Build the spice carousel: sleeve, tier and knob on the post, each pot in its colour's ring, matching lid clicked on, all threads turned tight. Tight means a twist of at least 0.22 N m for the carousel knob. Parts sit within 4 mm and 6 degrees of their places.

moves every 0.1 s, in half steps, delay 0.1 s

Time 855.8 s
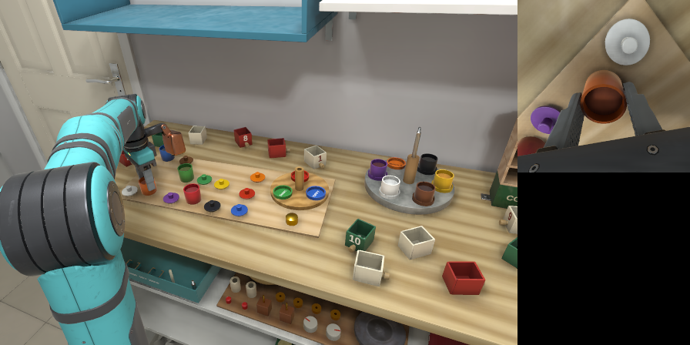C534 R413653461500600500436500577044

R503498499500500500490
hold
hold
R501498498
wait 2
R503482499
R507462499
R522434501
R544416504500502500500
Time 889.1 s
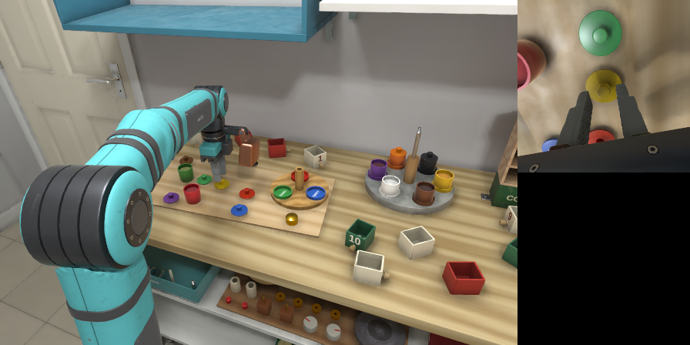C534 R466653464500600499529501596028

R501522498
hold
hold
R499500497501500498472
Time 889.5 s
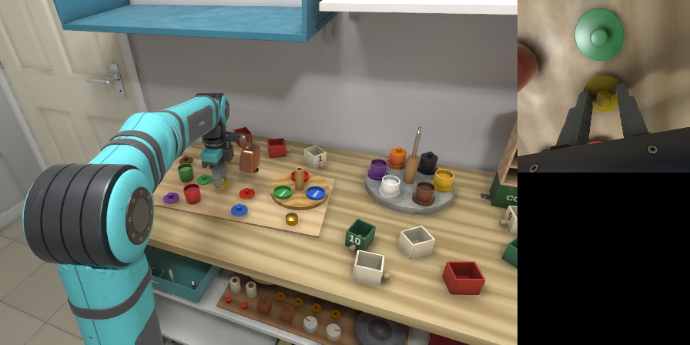C534 R466656464500600499529501596028

hold
hold
hold
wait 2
R501482498
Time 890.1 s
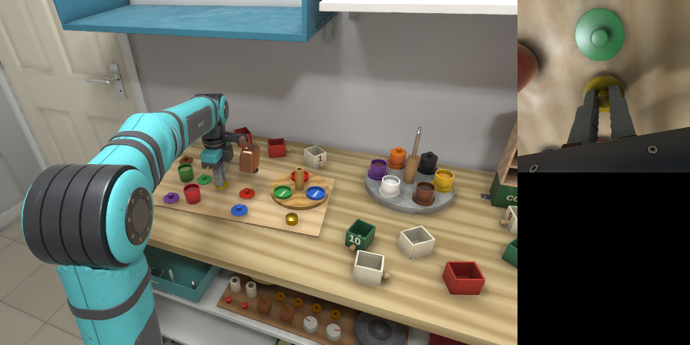C534 R466656464501600500529500596013

R503462497502502501500
R518428495
R537406490500506500500
R568406484500510500500
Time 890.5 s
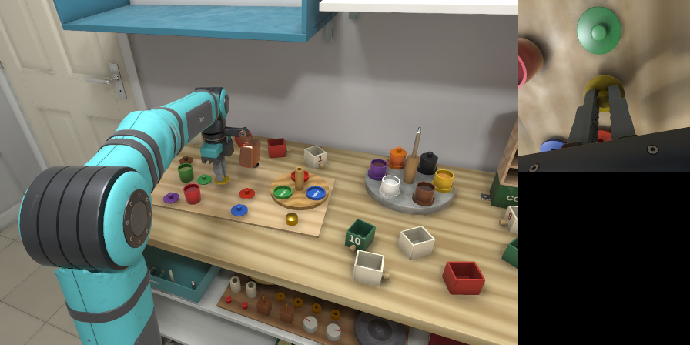C534 R468648463500600500530500595013

R596422479500514500500
R620442474500516500500
R635458469500518500500
R642468468500518500500
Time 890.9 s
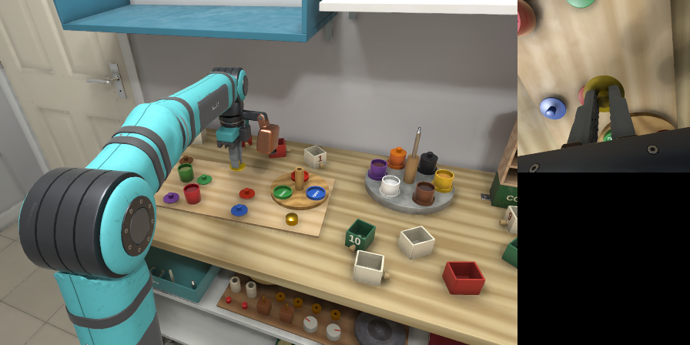C534 R485637460500600500538500593013

R645474467500520500500
R647476468499520497500
R647478468499520497500
R647480468499520497500
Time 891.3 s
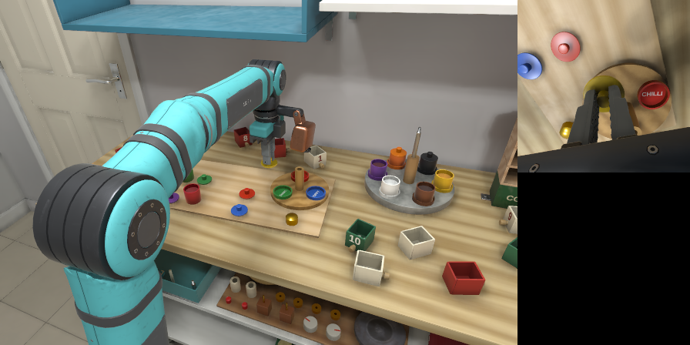C534 R508634455500600500548500588013

R647482468500520500500
R647486468500518500500
R646486470501518498500
R646488470499520497500
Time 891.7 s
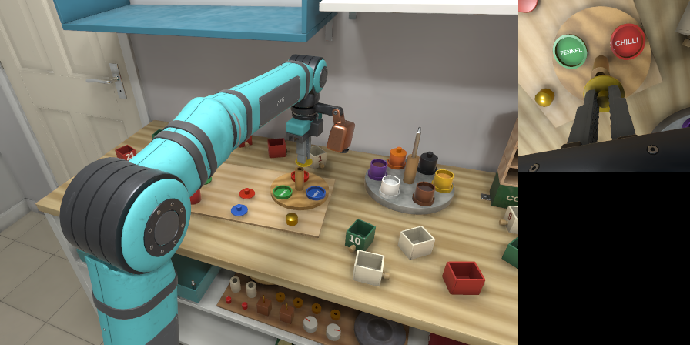C534 R531631451499600500556500583013

R648488470499520497500
R647490472499520497500
R647492472500520500500
R648492475500520500500
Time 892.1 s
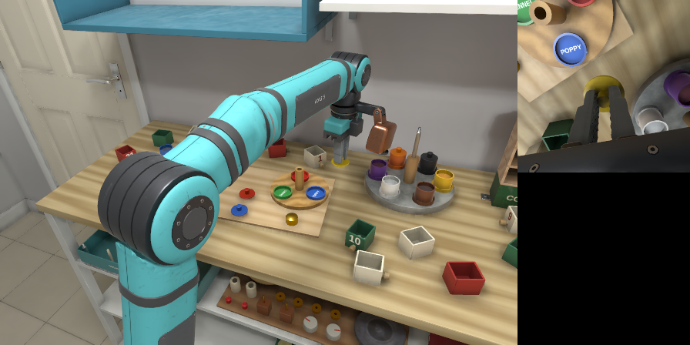C534 R555630446500600500565500576013

R648492475500520500500
R648494479501518498500
R648494481499518497500
R648496486499520497500
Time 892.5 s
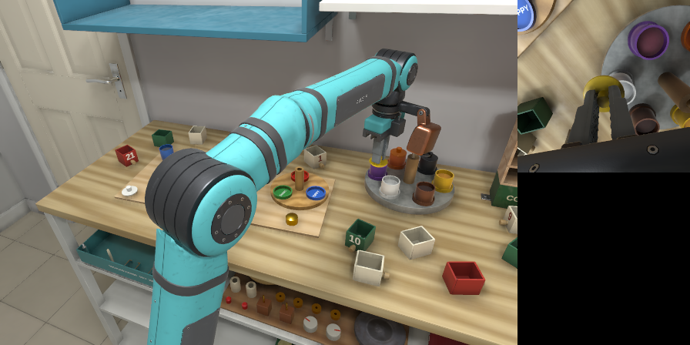C534 R578629443499600500573500569013

R650498491499520497500
R649500499501520498500
R645502508500520500500
R632516513500518500500
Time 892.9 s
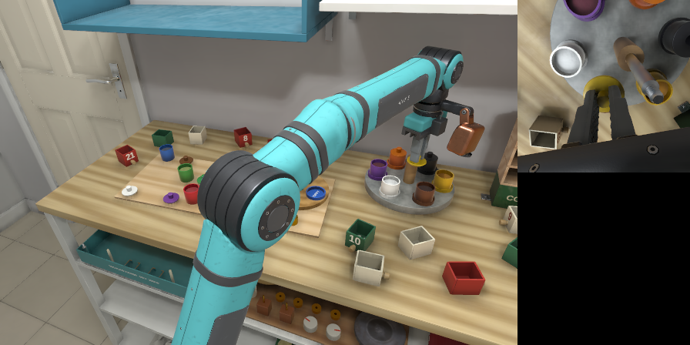C534 R602629443500600500580500560013

R615530515500516500500
R580542511
R548542505501506498500
R521532502
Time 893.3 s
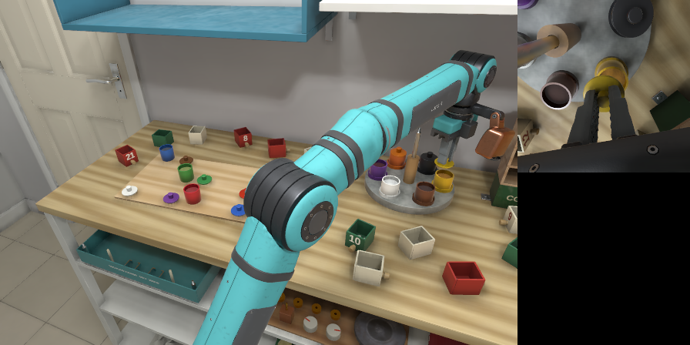C534 R617636445499600500584501555013

R506514501501502498500
hold
hold
hold
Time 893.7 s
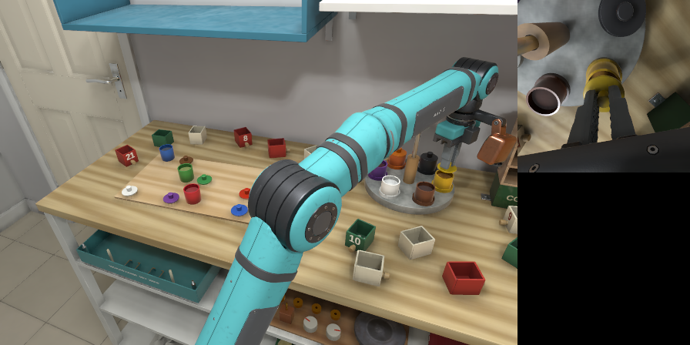C534 R619638446500600500584500554013

hold
R496506498
R496516498
R496522498
R499524497
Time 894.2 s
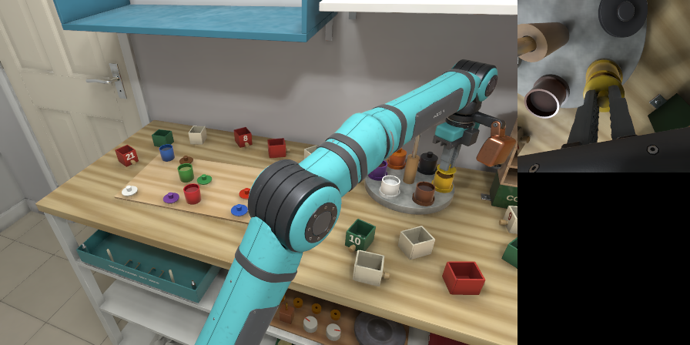C534 R618640446500600500584500554013

R499522497
R499524497
R498524499
R498524499
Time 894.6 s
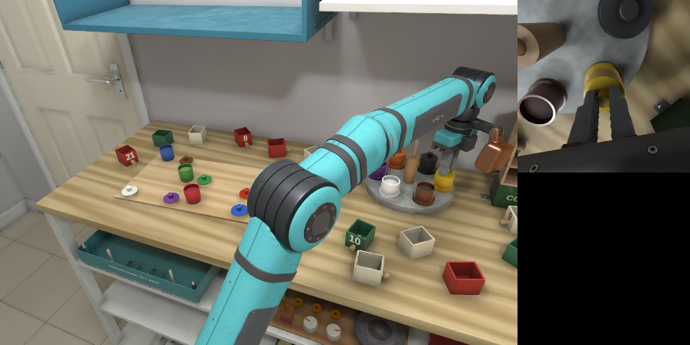C534 R618643445500600500584500554013

R500526500
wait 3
R500512500
R498500499500500500512
R498498499
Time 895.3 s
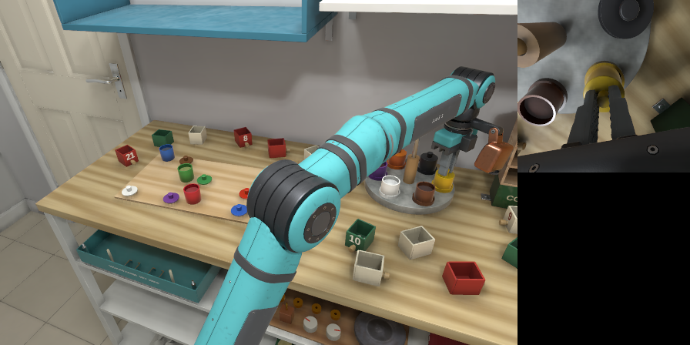C534 R618643445500600500584500554014

hold
hold
R497492497
R494478498
R491460496
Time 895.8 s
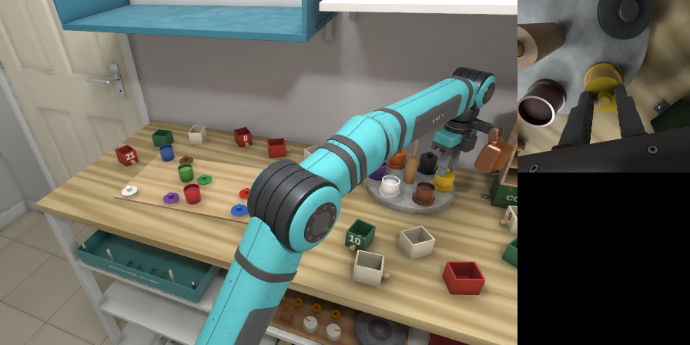C534 R618643446500600500584500554025

R475432493
R453416488500498500500
R418422484500494500500
R389440480500492500500
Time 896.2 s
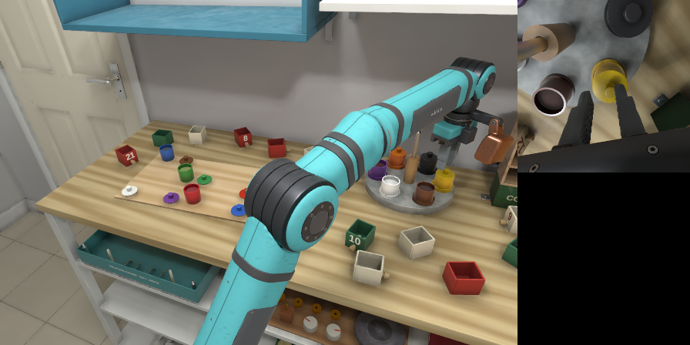C534 R614634445500600500584500555025

R366466483500492500500
R353482491500492500500
R348492504500492500500
R348498515500490500500
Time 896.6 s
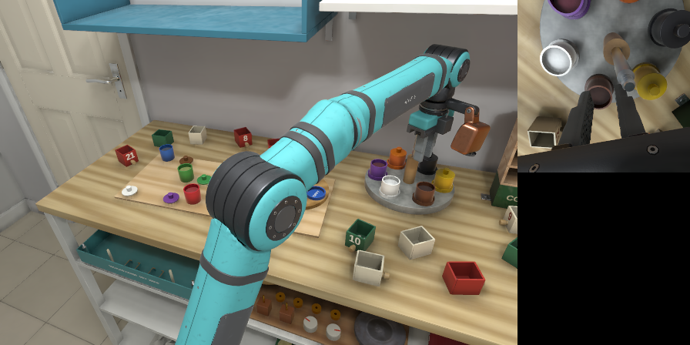C534 R594628443500600500581500558025

R348502524500490500500
R349504531502490501503
R351504536502490501500
R352504540502490501500
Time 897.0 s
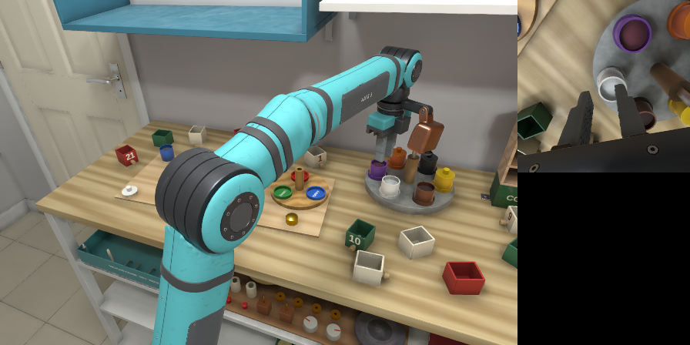C534 R571629447501600500578500562028

R352506545499490502500
R353506548499492502500
R355506548499492502500
R355506548500492500500
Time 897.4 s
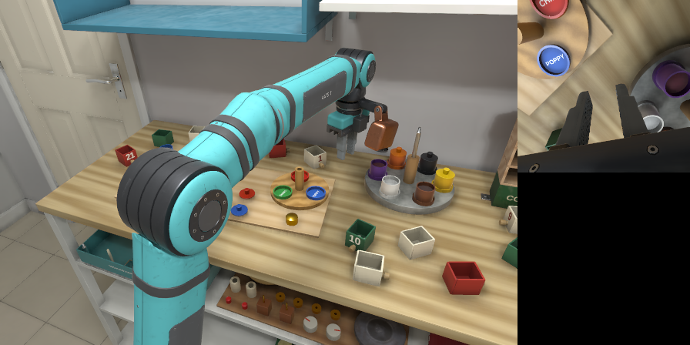C534 R548630454500600500575500566028

R356508551502490501500
R355506553502490501500
R355508553502490501500
R355508553499492502500
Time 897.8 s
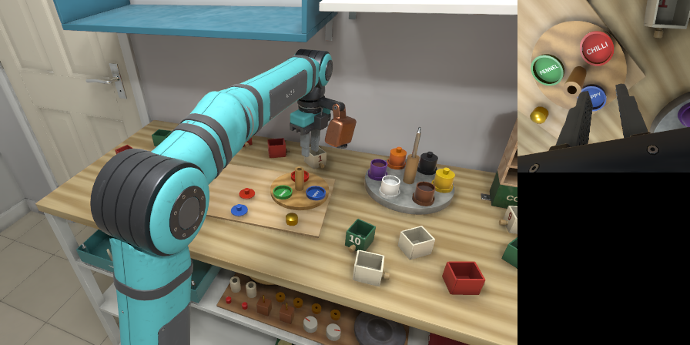C534 R525632462501600500572500570028

R357508554499492502500
R356506555500492500500
R356508555502490501500
R356508555502490501500
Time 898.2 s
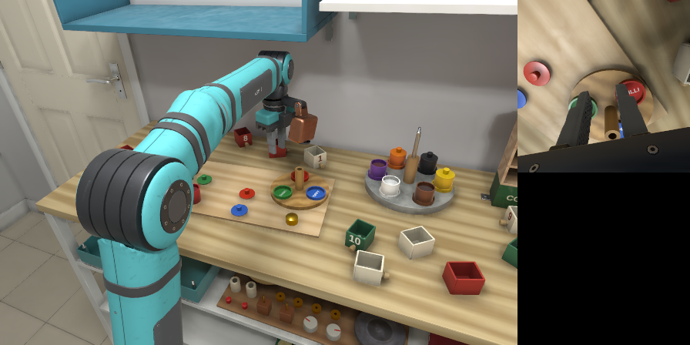C534 R503633471501600499568500573028

R357508554501490503500
R356508555499492502500
R358508556500492500500
R358508556502492501500
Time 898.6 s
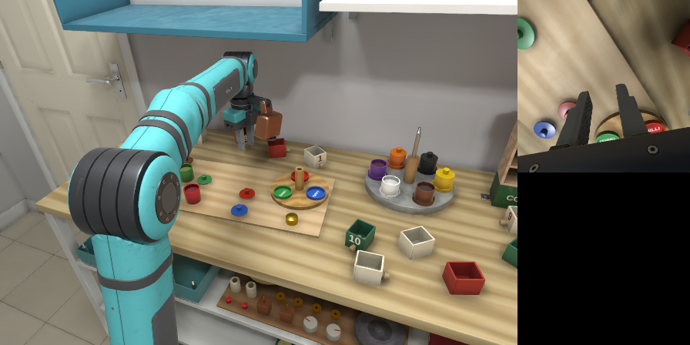C534 R481635480500600499565500576028

R359508554502490501500
R357508554501490503500
R358508556499490502500
R359510554499492502500
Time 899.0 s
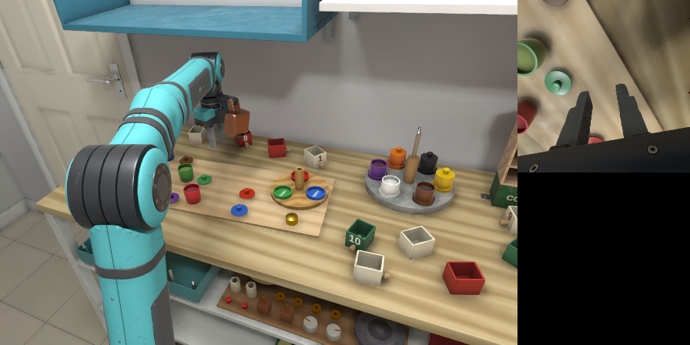C534 R458637489500600500561500579028

R369520550500492500500
R385530544502494501500
R417540531502494501500
R450542520
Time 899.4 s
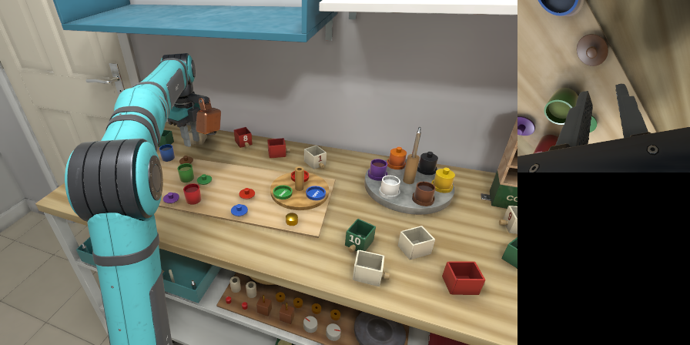C534 R438640497501600500557500582028

R477532508
hold
R498506499
hold
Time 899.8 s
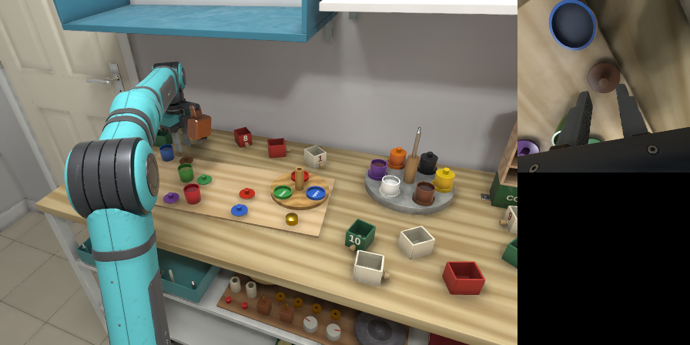C534 R434646499500600500556500583028

hold
hold
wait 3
R503496497
hold
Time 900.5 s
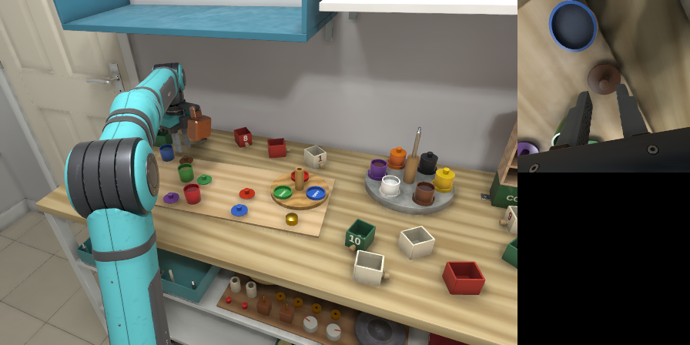C534 R434646499500600500556500583028

hold
hold
hold
R500510500
R500522500
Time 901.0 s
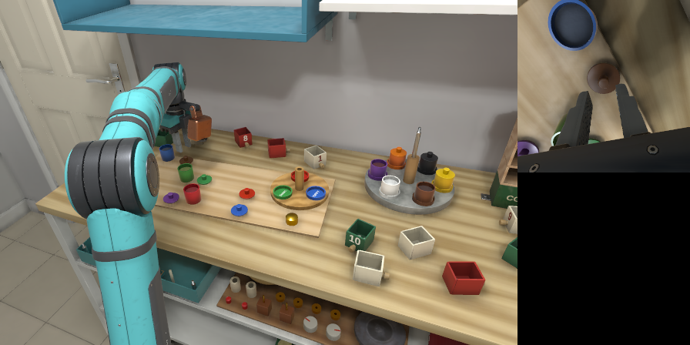C534 R434646499500600500556500583028

R500540500
R501550498
R501548498
R501538498
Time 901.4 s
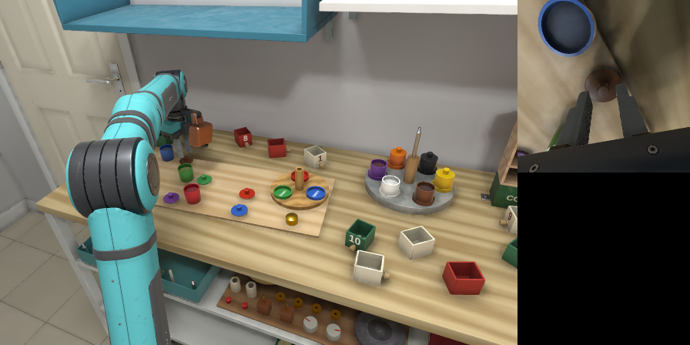C534 R434653499500600500556500583028

hold
R501508498
hold
R499500497500500500472
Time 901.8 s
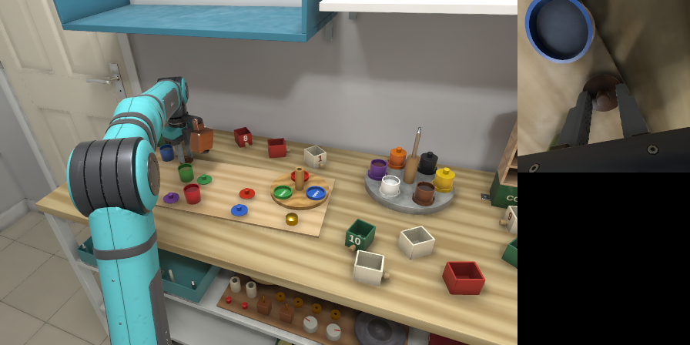C534 R434656499500600500556500583028

hold
R501498498
hold
hold
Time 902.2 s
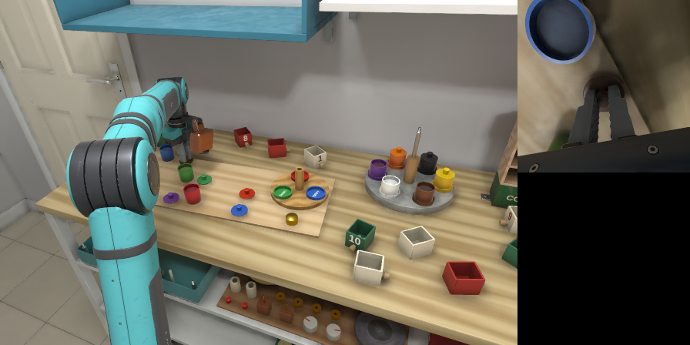C534 R434656499500600500556500583012

hold
R502482496
R507462494
R524438489
R547422481
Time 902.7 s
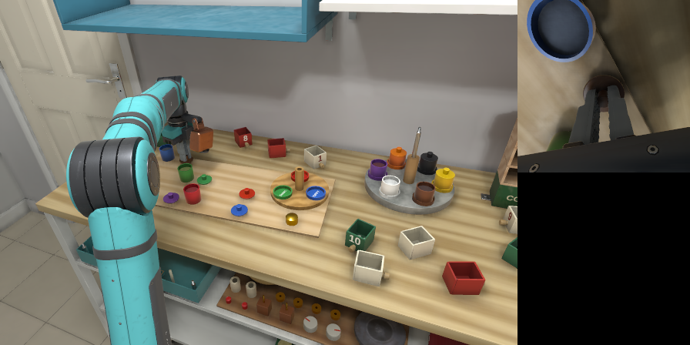C534 R434653499500600500556500583011

R579430469
R605448458
R626464450
R636474448
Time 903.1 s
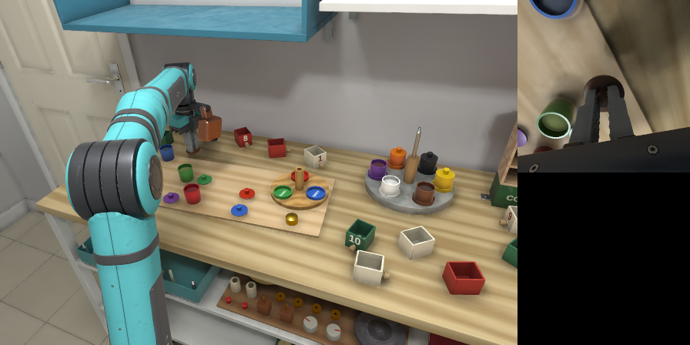C534 R446644494500600500556500583011

R639480445
R639482445
R639484445
R639484445
